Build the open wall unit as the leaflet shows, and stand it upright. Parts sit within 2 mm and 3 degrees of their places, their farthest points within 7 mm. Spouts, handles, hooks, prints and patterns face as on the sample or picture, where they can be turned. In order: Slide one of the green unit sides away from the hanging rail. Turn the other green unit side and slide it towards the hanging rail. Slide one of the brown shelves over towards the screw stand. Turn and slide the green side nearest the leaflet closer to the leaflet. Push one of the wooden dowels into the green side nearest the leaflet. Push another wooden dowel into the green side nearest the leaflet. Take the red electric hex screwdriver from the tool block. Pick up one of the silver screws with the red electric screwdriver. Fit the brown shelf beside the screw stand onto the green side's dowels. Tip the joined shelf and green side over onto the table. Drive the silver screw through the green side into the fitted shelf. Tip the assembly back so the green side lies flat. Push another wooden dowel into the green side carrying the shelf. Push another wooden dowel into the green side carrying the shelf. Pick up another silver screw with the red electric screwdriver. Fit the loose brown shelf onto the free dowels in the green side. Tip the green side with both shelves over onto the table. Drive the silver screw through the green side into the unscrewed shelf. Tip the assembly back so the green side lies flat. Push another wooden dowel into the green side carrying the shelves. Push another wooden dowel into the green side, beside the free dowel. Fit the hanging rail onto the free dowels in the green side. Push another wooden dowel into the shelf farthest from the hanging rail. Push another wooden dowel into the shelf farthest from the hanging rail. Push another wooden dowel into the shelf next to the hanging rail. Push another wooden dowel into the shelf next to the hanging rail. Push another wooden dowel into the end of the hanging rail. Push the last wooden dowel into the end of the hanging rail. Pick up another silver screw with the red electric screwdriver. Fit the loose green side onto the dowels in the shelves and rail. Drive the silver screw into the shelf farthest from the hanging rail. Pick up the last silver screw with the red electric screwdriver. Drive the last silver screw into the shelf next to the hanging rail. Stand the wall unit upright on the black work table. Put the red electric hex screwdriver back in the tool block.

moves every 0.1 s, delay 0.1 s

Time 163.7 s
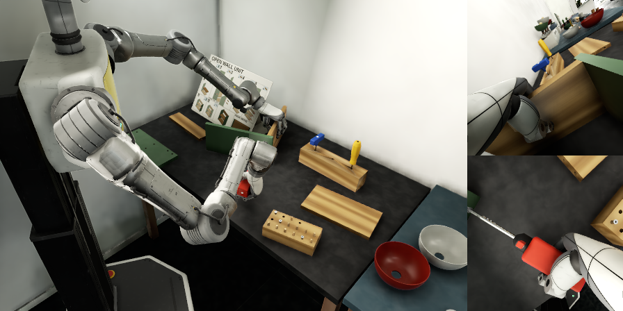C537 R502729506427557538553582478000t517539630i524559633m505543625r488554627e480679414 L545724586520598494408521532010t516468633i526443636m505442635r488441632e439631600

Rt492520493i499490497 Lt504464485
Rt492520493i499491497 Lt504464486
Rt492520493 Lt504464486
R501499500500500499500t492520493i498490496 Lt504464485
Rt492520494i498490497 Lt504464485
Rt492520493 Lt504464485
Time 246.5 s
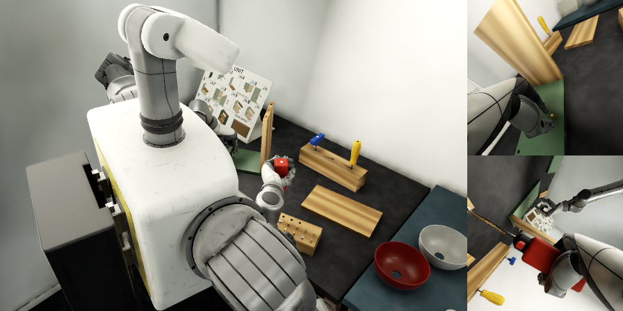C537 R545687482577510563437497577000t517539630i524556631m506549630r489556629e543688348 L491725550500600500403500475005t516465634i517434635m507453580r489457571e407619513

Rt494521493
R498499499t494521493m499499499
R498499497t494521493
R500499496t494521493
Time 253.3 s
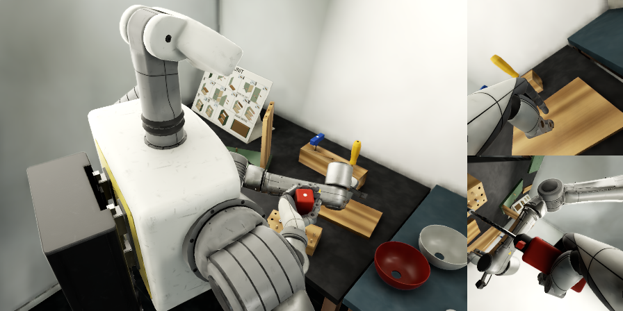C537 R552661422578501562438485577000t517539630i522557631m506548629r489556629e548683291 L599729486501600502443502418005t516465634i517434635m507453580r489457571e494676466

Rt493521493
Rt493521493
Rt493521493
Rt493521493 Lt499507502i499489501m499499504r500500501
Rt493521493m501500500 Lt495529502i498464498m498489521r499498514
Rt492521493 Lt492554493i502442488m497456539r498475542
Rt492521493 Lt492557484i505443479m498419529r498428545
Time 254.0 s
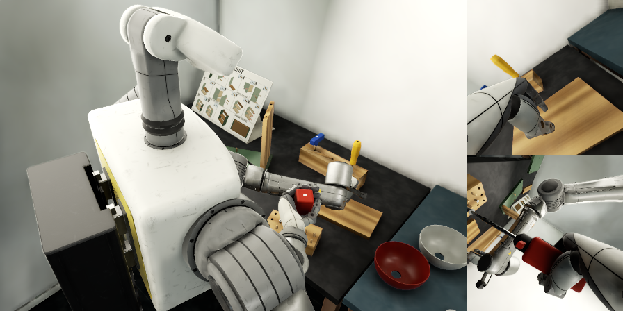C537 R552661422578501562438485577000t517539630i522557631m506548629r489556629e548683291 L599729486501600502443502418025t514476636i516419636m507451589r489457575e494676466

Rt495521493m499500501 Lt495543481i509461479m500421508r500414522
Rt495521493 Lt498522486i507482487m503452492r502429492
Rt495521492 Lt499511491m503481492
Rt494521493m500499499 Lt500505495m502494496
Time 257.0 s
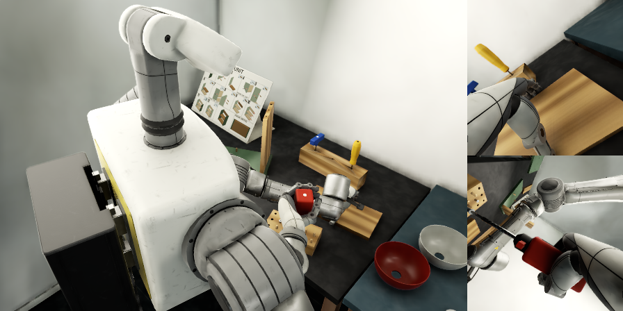C537 R552661422578501562438485577000t517539630i522557631m506548630r489556629e548683291 L600741486502600504442504418104t506536617i525372624m507377631r489372622e496677463

Rt493521493 Lt499496502m500506501
Rt493521493i498488495 Lt499495503i500504502m500509503r500499500
Rt493521493 Lt499495503m500510503
Rt493521493 L495501502499499500500t499495503m500509503
Rt493521493m500499499 L489502505499497500500t499496502i500502501r500501500
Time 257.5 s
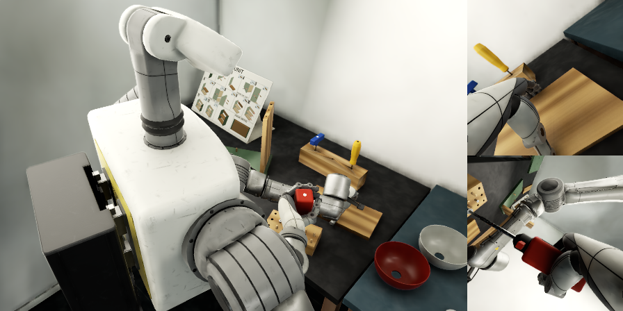C537 R552661422578501562438485577000t517539630i524557631m506548630r489556629e548683291 L600741486501600503442503418104t506534618i525376627m507377631r489371621e496677462

Rt493521493 L481502508500495500500t499496502
Rt493521493 L472502511500494501500t499496502m498508502e481507509
Rt493521493 L466502513499492501500t499496503r500499500e475508510
Rt493521493 L461503513499491500500t499496503i499501501m499508502e471511507
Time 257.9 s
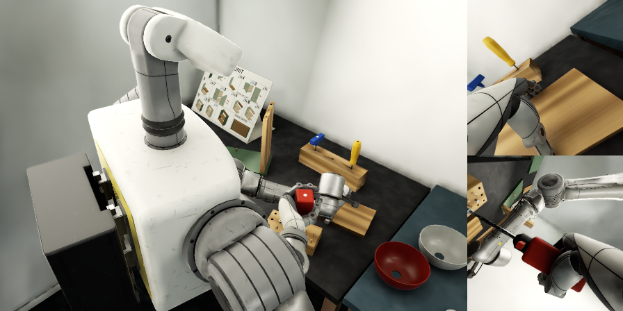C537 R552661422578501562438485577000t517539630i524556631m506548630r489556629e548683291 L593741489501600504447504415104t506534618i525377627m507378632r489373622e490679465

Rt493521493 L458503511499491500500t499496502e468512505
Rt493521493 L458503510500491501500e468511504
Rt493521493 L458503512500492501500e469509504
Rt493521493 L459503514499493501500e469507505
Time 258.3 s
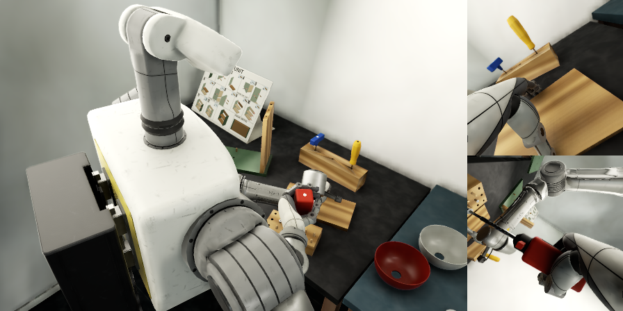C537 R552661422578501562438485577000t517539630i524556631m506548630r489556629e548683291 L575741494501600504460504409104t506534618i525376628m508378632r489371622e473685468

Rt493521493 L459503517499494501500e469505506
Rt493521493 L460503518500495501500t499497502m498508502r500501500e468504507
Rt493521493 L460503518500495501500t499497502i501500500e468503507
Rt493521493 L459503516e466501507
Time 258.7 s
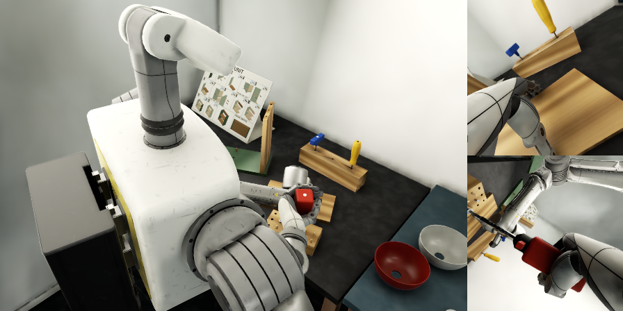C537 R552661422578501562438485577000t517539630i524556631m506548630r489556629e548683291 L560741500501600504466504406104t506535618i525377628m508379632r489372622e462687470

Rt493521493 L458503513499497500500t500496502i500501500e464500505
Rt493521493 L457503509499497500500e463500503
Rt493521493 L457503504
Rt493521493 L456503500
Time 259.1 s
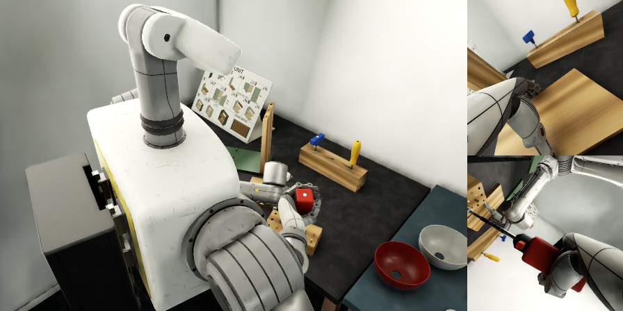C537 R552661422578501562438485577000t517539630i524556631m506548630r489556629e548683291 L543740506501600504470504405104t506534618i525377628m507379632r489372622e446687472

Rt493521493 L456503500499498501500
Rt493521493 L457503502
Rt493521493 L458503506e462491503
R499499500t493521493 L458503509500501501500
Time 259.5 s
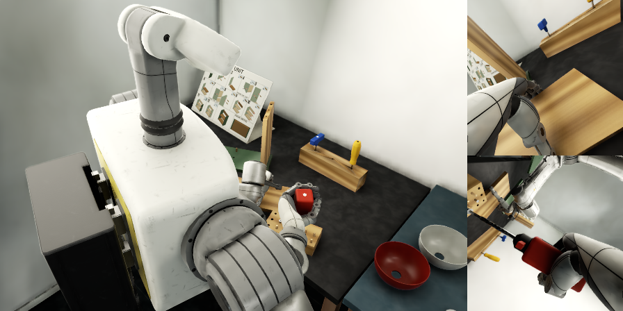C537 R552661422578501562438485577000t517539630i524556631m506548630r489556629e548683291 L526740506501600503472503404104t506534618i525377627m507378632r489372622e430686471

Rt493521493 L462503509500505501500
Rt493521493 L469503504499510500500t499497502i501501501r500499500
Rt493521493 L475503495499514500500
Rt493521493 L476503484499515500500
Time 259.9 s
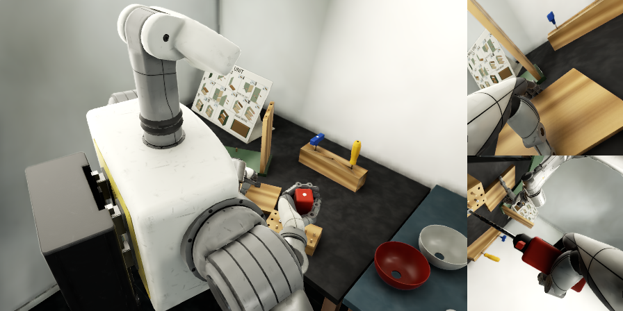C537 R551661422578501562438485577000t517539630i524556631m506548630r489556629e548683291 L511740510501600504464504407104t506534618i525377628m507378632r489372622e413680474

Rt493521493 L475503475499515500500t499497502r500501500e467483501
Rt493521493 L472503469499514500500t499497502e466482498
Rt493521493 L473503469499513500500t499497502
Rt493521493 L476503474499511500500t499497502r500499500
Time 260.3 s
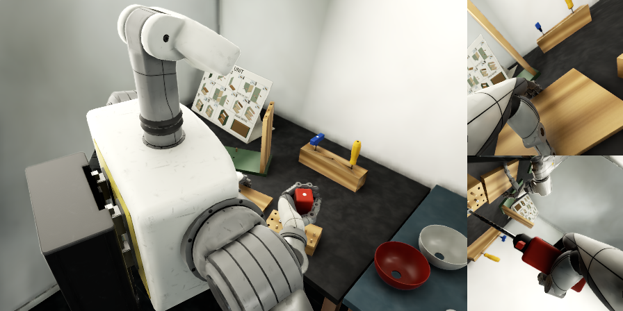C537 R551661422578501562438485577000t517539630i524556631m506548630r489556629e548683291 L501741501502600503445504417104t506534618i525376628m506378632r489372622e399672474

Rt493521493 L480503480499509501500t499497502
Rt493521493 L485503484499507501500t499497502
Rt493521493 L489503488499505500500t499497501m500508502r500501500
Rt493521493 L491503491499504500500t499496502i500504502m500510503
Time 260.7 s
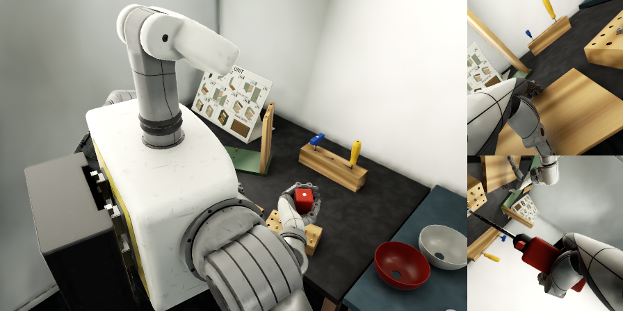C537 R551661422578501562438485577000t517539630i524556631m506548630r489556629e548683291 L493741492502600503434504425104t506534618i525376628m506378632r489371622e390667472

Rt493521493 L494503494t499496502
Rt493521493 Lt499496502i500503501r500499500
Rt493521493 L497503497t499496502
Rt493521493 Lt499496502
Rt493521493 L498503498t498496502r500501500
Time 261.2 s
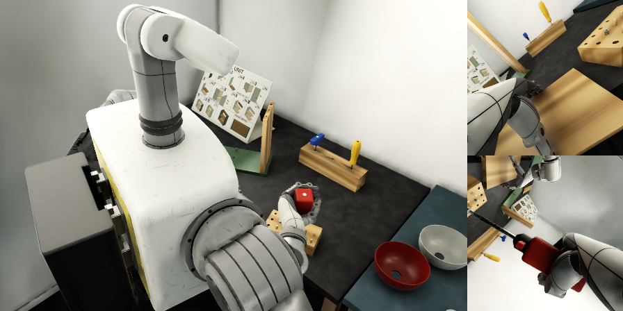C537 R551661422578501562438485577000t517539630i524556631m506548630r489556629e548683291 L491740490502600503431504428104t506534618i525377628m506378632r489371622e388665471

Rt493521493 L500499499500500500500t498496502m500510502
Rt493521493 Lt498496502
Rt493521493 L499500499t498496502r500499500
Rt493521493 Lt498496503
Rt493521493 L500499499t498496503
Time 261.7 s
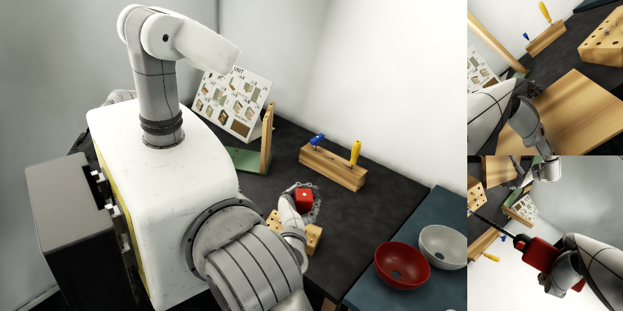C537 R551661423578501562438485577000t517539630i524556631m506548630r489556629e548683291 L491740490502600503431504428104t506534618i525378628m506380633r489372622e388665471

Rt493521493 Lt498496502r500501500
Rt493521493 Lt498496502
Rt493521493 Lt498495502m501507502
Rt493521493 Lt499497501m500505501
Rt493521493 Lt500499500i500501500m500501500
Rt493521493 Lt500501500i500499500m500500499r500499500
Rt493521493 Lt500502499i500499499m500499499r500498499
Rt493521493i498488495 Lt500502499i500499499
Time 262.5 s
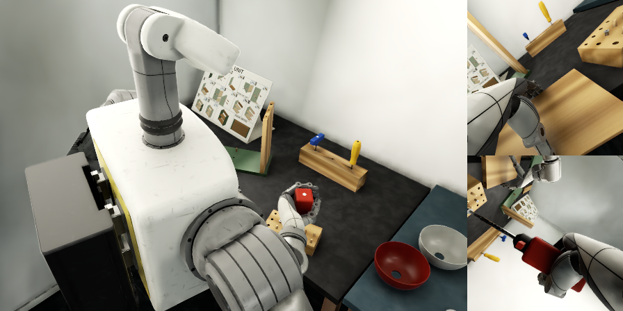C537 R551661423578501562438485577000t517539630i524556631m506548630r489556629e548683291 L491740490502600503431503428104t506535618i525378628m506379632r489372621e388665472

Rt493521493 Lt500502499i500498499m500499500r500498498
Rt493521493 Lt500503498i500496497m500497498r500496497
Rt493521493i499489496 Lt500503498i500489492m500492494r500493494
Rt493521493 Lt500502498i500487490m500489490r500492493
Rt493521493 Li500490492m500489489
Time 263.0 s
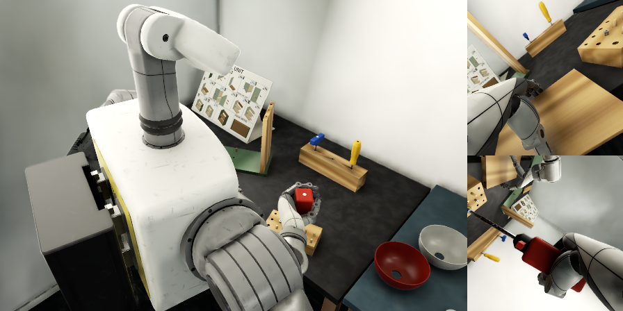C537 R551661423578501562438485577000t517539630i523556631m506548630r489556629e548683291 L491740490502600503431504428104t506538616i525372624m506375629r489367617e388665471

Rt493521493 Lm500490491
Rt493521493
Rt493521493 L499498499
Rt493521493 L498494498i500499500
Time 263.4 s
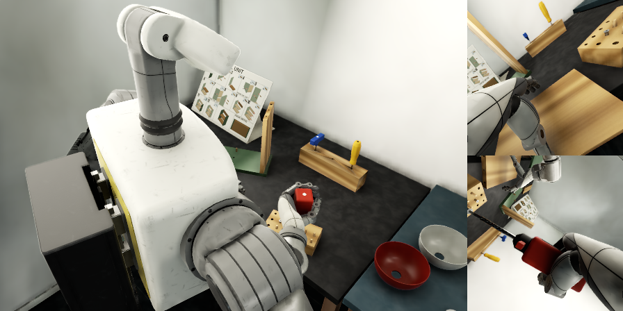C537 R551661423578501562438485577000t517539630i524556631m506548630r489556629e548683291 L491740490502600503431504428104t506539615i525362616m506362617r489361612e388665471

Rt493521493 L498487498499500500500
Rt493521493 L499477499t500499501
Rt493521493 L502469501501500499500
Rt493521493 L511468505502499497500t500498501e503493513
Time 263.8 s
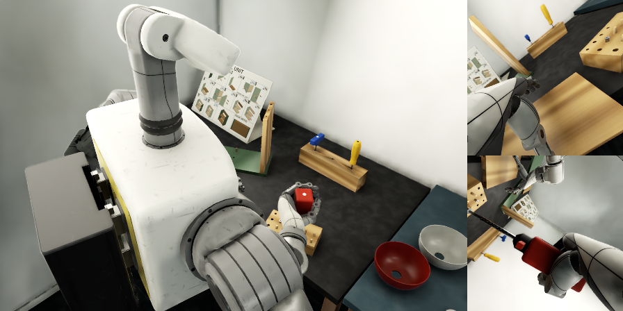C537 R551661423578501562438485577000t517539630i524556631m506548630r489556629e548683291 L491735490502600502431503428104t506539615i525361616m506361617r489361612e386663473

Rt493521493 L520471511502498496500e511498514
Rt493521493 L528478516502498495500e519505513
Rt493521493 L532483518502498495500e523510511
Rt493521493 L530487516502499495500e522510509
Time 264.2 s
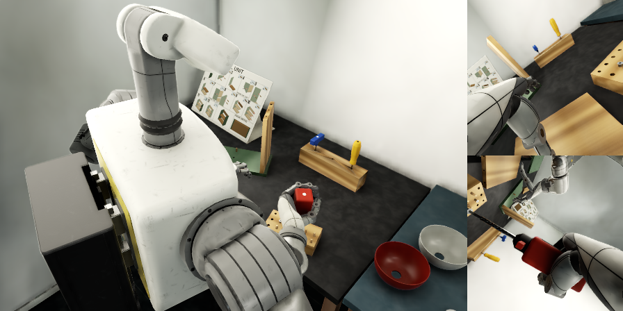C537 R551661423578501562438485577000t517539630i524556631m506548630r489556629e548683291 L499723495508600505433509426104t506537616i525361616m506361617r489361612e390662479

Rt493521493 L525489513502499496500
Rt493521493 L518492510501499497500
Rt493521493 L512494506501499498500
Rt493521493i498488495 L506496502
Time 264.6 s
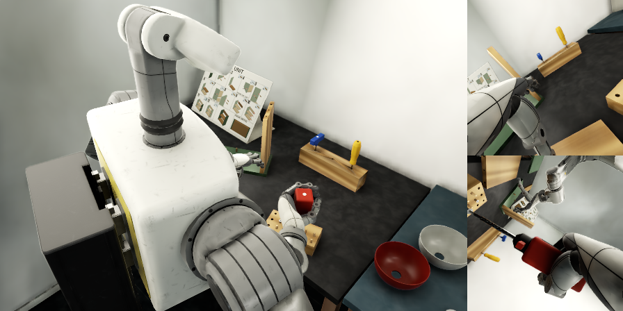C537 R551661423578501562438485577000t517539630i524556631m506548630r489556629e548683291 L510718502513599507435514425104t506536617i525361616m506361617r489361612e399665482

Rt493521493
Rt493521493
Rt493521493i498489496
Rt493521493
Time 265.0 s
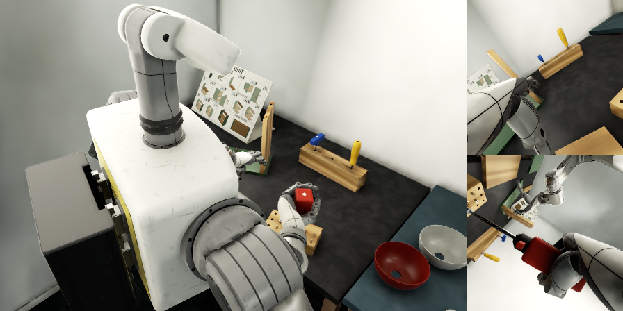C537 R551661423578501562438485577000t517539630i524556631m506548630r489556629e548683291 L512718503514599508436515425104t506536617i525361616m506361617r489361612e400666482

Rt493521493
Rt493521493
Rt493521493i499488495 L500499498
Rt493521493
Rt493521493
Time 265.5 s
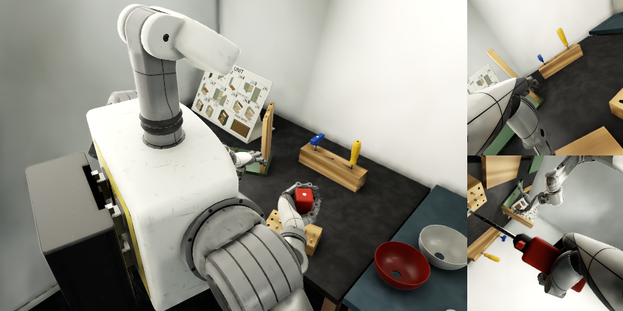C537 R551661423578501562438485577000t517539630i524556631m506548630r489556629e548683291 L512718502514599508436515425104t506536617i525361616m506361617r489361612e400666482

Rt493521493i498489496 L499499499
Rt493521493
Rt493521493 B499502499
Rt493521493 B495508497
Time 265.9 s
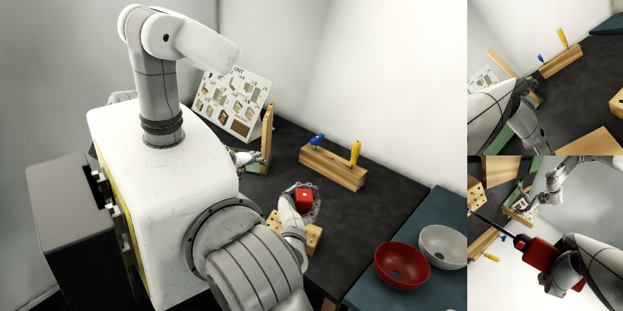C537 R551661423578501562438485577000t517539630i523556631m506548630r489556629e548683291 L512718502514599508436515425104t506536617i525361616m506361617r489361612e400666482

Rt493521493 B489516494
Rt493521493m500500501 B484523490
R495498501500500500500t493521493 B480531487
Rt493521493 B475538485
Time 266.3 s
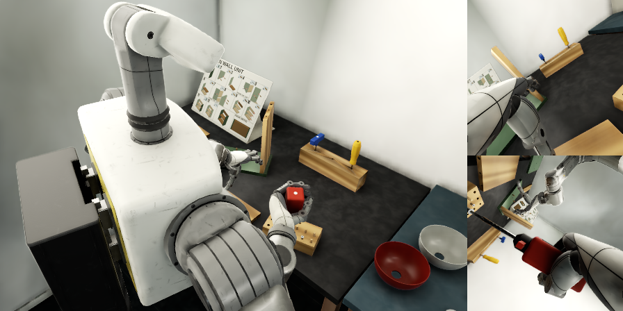C537 R544661424580501561440485579000t517539630i523557631m506548630r489556629e540683293 L507718505514599508434515427104t506536617i525361616m506361617r489361612e395666486

Rt493521493m500499499 B471543483
Rt493521493 B469548480
Rt493521493 B467552479
Rt493521493 B464555478
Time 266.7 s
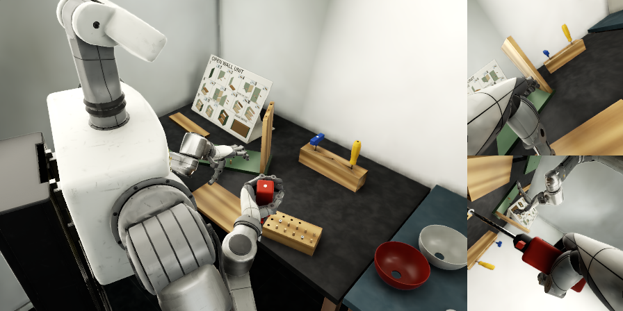C537 R526661430583501556445485582000t517539630i523557631m506548630r489556629e516683299 L493718513514599507430515430104t506536617i525361616m506361617r489361612e382666500

Rt493521493 L499500500 B463556477
Rt493521493 B463557476
Rt493521493 B463557477
Rt493521493 B464555478
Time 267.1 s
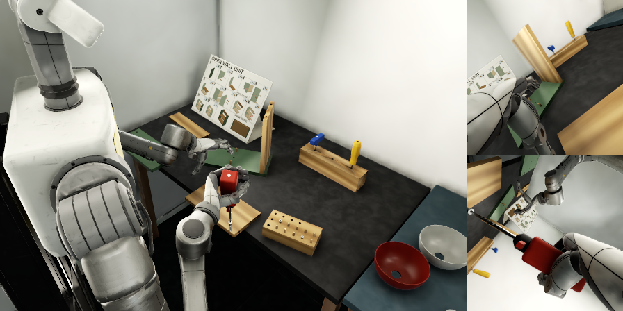C537 R504661439587501550451485586000t517539630i523557631m506548630r489556629e484683308 L477718524515599506425515436104t506536617i525361616m506361617r489361612e365666518

Rt493521493 B466553478
Rt493521493 B469549480
Rt492521493 B471544482
Rt492521493 B475538484
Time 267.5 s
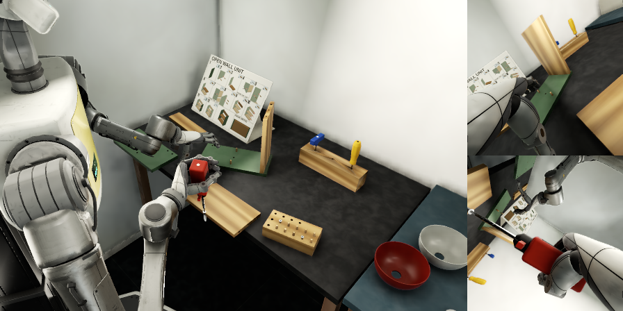C537 R484661449590501544456485589000t517539630i523557631m506548630r489556629e456683320 L463718535515599505421515440104t506536617i525361616m506361617r489361612e351666537

Rt492521493 B479532487
Rt492521493 B484525490
Rt492521493 B488517493
Rt492521493 B493509496
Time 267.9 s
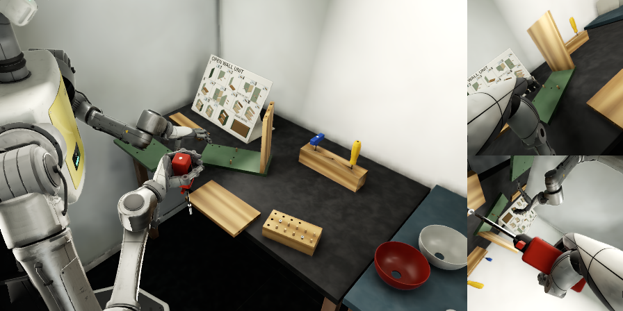C537 R473661455591501541460485590000t517539630i523557631m506548630r489556629e438683327 L455718542516599504419515443104t506536617i525361616m506361617r489361612e343666549

Rt492521493
Rt492521493m500499499
Rt492521493
Rt492521493
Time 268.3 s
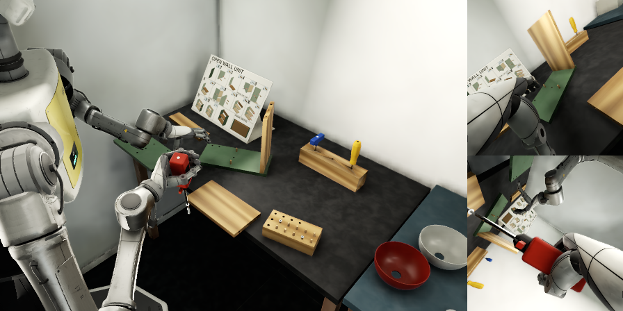C537 R473661454591501541460485590000t517539630i523557631m506548630r489556629e435683328 L455718542515599504419515444104t506536617i525361616m506361617r489361612e341666551

Rt492521493
Rt492521493
Rt492521493
Rt492521493
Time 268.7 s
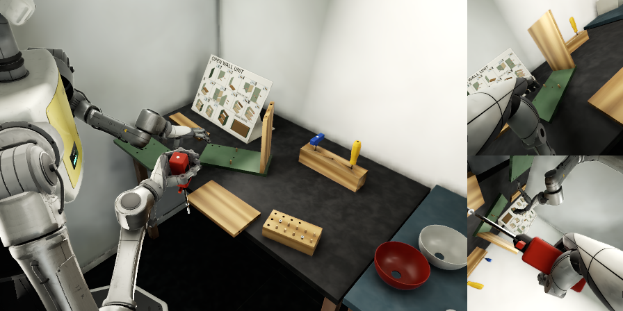C537 R472661455591501541460485590000t517539630i523557631m506548630r489556629e436683329 L454718542515599504419515444104t506536617i525361616m506361617r489361612e341666551

Rt492521493
Rt492521493
R501499497500501501500t492521493 L499499495501501500500t500496502i500505503m500504503r500503503
R507499494500504501500t492521493 L499498487504503502500t500494506i500508506m500508506r500506506
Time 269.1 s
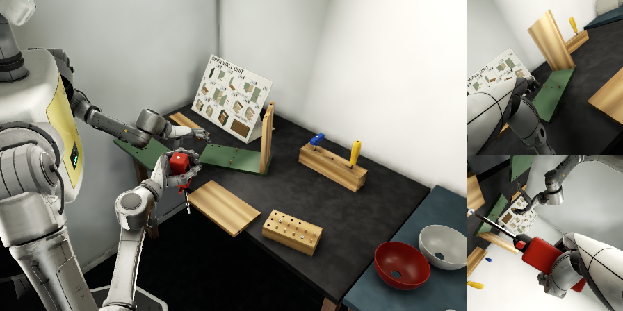C537 R473661455591501540460485590000t517539630i523557631m506548630r489556629e436683329 L455718542515599504419515444104t506536617i525362616m506361617r489361612e341666551

R516499489500506501500t492521493 L498497477507506504500t501490508i500510508m500510508r500509508
R526498482501506501500t492521493 L498497468509509505500t501489508i500510509m500511509r500510508
R535498477501507501500t492521493 L499497460511511506500t501489505i500511508m500511508r500511508
R540499474501508501500t492521493 L499498454513513508500i500511507m500511507r500511507e526516492
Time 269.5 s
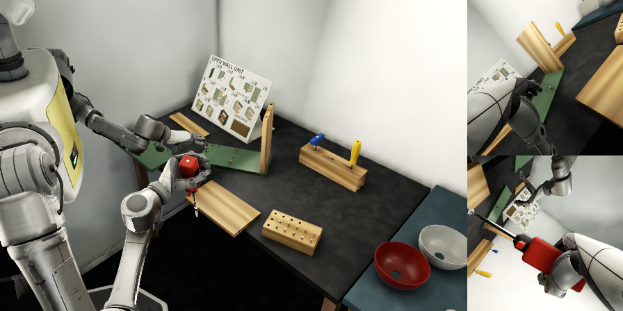C537 R482661449594502533468484593000t517539630i523557631m506548630r489556629e435682327 L454717531510598514412516455104t507524626i525374627m506374627r489372622e345669549

R540499473501508502500t492521493 L499499453514514508500i500511506m500511506r500511507e531517490
R535499476500507502500t492521493 L499501454514514508500t500497500i500511505m500511504r500511505e532518486
R528498481500505501500t492521493 L500504456514513509500t500496502i500511504m500511503r500511503e533519482
R520499486500504500500t492521493 L501507459514513510500t501493504i500509501m500510501r500510501e533518480
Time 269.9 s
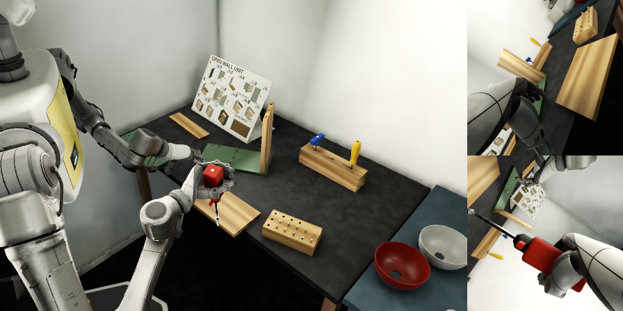C537 R501661438597503522479482596000t517539630i523557631m506548630r489556629e437677320 L454718510502593536403511479104t508517629i525390635m506390635r489389631e360679542

R512499491500503500500t492521493 L501509460513514510500t501491504i500508500m500509500r500510500e533517480
R505499496t492521493 L501511462513514509500t501490503i500508500m500510500r500510500e532515479
Rt492521493 L502511463514513509500t501490501i500509500m500510500r500510500e531513478
Rt492521493 L502512464513513509500t501492500i500510500m500511500r500510500e531511476
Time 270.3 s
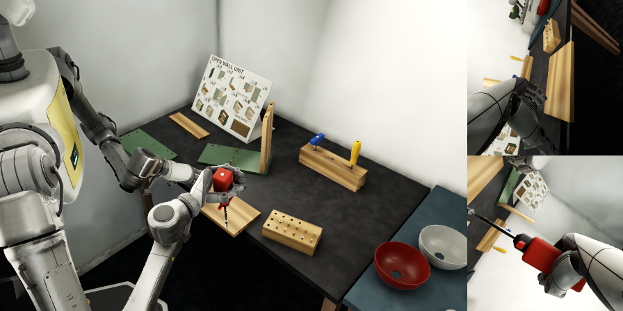C537 R504661435598503520481482597000t517539630i523557631m506548630r489556629e438677320 L455721496499585553400500498089t509506634i525400635m506401635r489401631e371685535

Rt492521493 L502513466513513510500t501492500i500511500m500510500r500511500
Rt492521493 L503513468513513510500t501492500i500511500m500510500r500511500
Rt492521493 L503512470513514509500t502490500i500506500m500505500r500505500
Rt492521493 L503512474513514509500t502490500i500505500m500505500r500505500
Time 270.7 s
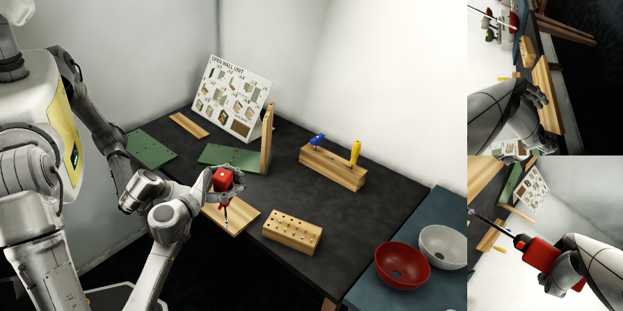C537 R504661435598503520481482597000t517539630i523557631m506548630r489556629e437677320 L457727481500572570403484517065t511495634i525414635m506415635r489414631e384689524

Rt492521493 L503511477513513510500t502490500i500504500m500504500r500504500
Rt492521493 L503511480513513510500t502490501e525500483
Rt492521493 L503510482513513510500t501495500
Rt492521493 L503509485512513510500t501496500
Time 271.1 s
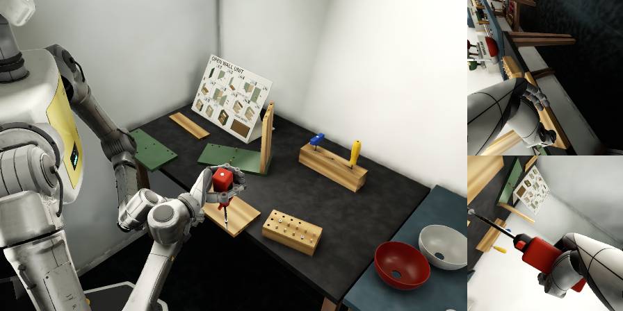C537 R504661435598503520481482597000t517539630i523557631m506548630r489556629e437677320 L459731472506556583412465531048t513483634i525419635m506419635r489418631e394691516

Rt492521493 L503508488512512511500t500498500i500502500m500501500
Rt492521493 L503507492513512511500t500494500i499505500m500502500
Rt492521493 L503507494513513510500t500499500i499500500m501500500
Rt492521493 L503506497512513510500i500498500m500499500
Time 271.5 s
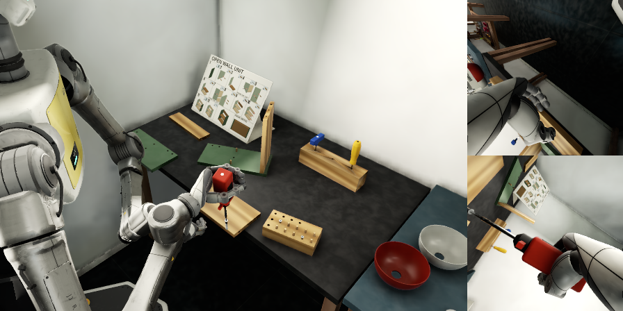C537 R504661435598503520481482597000t517539630i523557631m506548630r489556629e437677320 L461734468515540591426444537041t514478634i525422635m506420635r489419631e403690510

Rt492521493 L503505499512513511500
Rt492521493 L504505501513512511500
Rt492521493 L504505502513512511500e517493499
Rt492521493 L503504504512512511500
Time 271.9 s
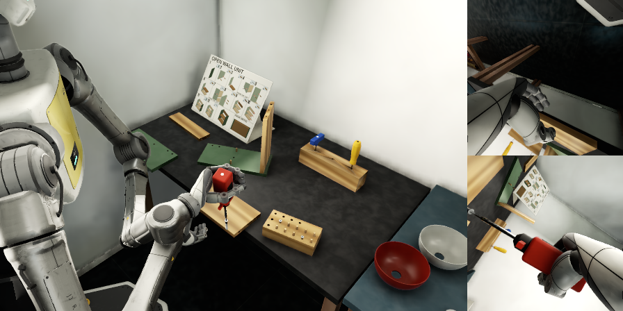C537 R504661435598503520481482597000t517539630i523557631m506548630r489556629e437677320 L464737467528525593444425536044t514479634i525419635m506419635r489419631e409688508

Rt492521493 L504504505512512511500
Rt492521493 L504504505513512511500
Rt492521493 L503503505513513511500
Rt492521493 L503503505513513511500
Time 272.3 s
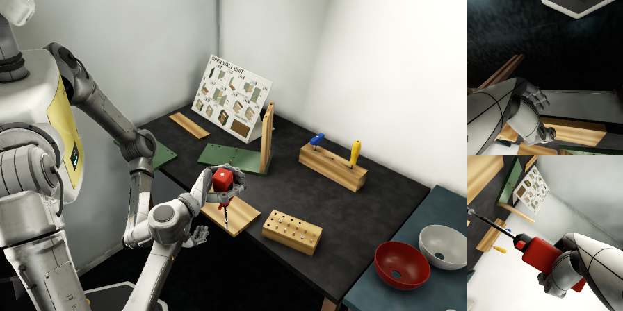C537 R504661435598503520481482597000t517539630i523557631m506548630r489556629e437677320 L466738469542512590465411529044t514479634i525419635m506419635r489419631e415685508

Rt492521493 L504504505513512511500
Rt492521493 L504503505513512511500
Rt492521493 L503502506512511511500
Rt492521493 L503503505510510509500
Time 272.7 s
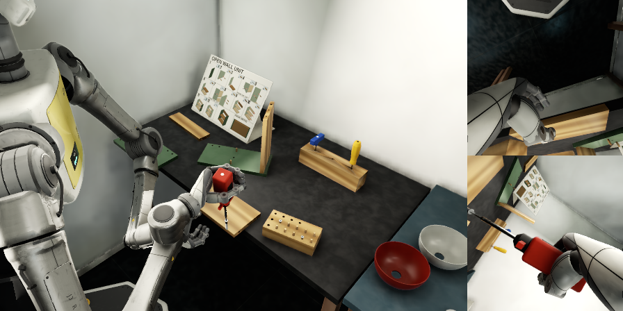C537 R504661435598503520481482597000t517539630i523557631m506548630r489556629e437677320 L469740471559503581488402513044t514479634i525419635m506419635r489419631e421682509

Rt492521493 L502502504509508507500
Rt492521493 L501501503507506506500
Rt492521493 L501500502504504504500
Rt492521493 L501500502503503503500
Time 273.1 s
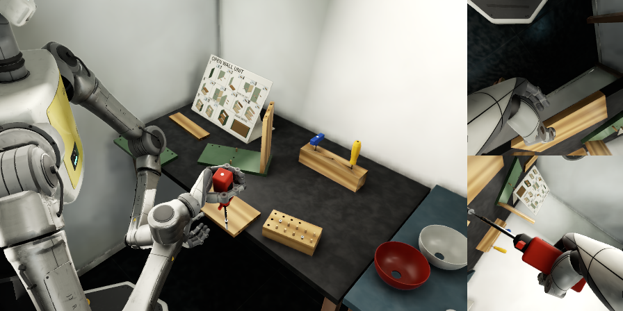C537 R504661435598503520481482597000t517539630i523557631m506548630r489556629e437677320 L471740472566501575497400503044t514480634i525419635m506419635r489419631e423681509

Rt492521493 L500500502502502502500
Rt492521493 L499500501501502501500
Rt492521493
Rt492521493
